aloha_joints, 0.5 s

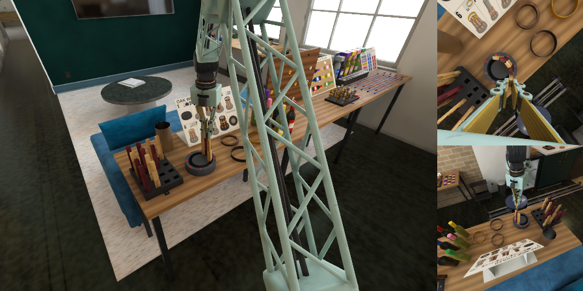R joints 22 41 92 0 47 30, 801 -318 233, 0 0 -100, -79 -61 0, 8. Torso joints 152. Base. Camera 51 159 810, 65 -47 -59, -59 -81 0
[0.393, 0.710, 1.606, 0.005, 0.826, 0.520, 0.05, 0.152, 0.000, 0.000, 0.000]

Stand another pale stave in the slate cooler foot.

[0.395, 0.729, 1.604, 0.002, 0.808, 0.520, 0.00, 0.152, 0.000, 0.000, 0.000]
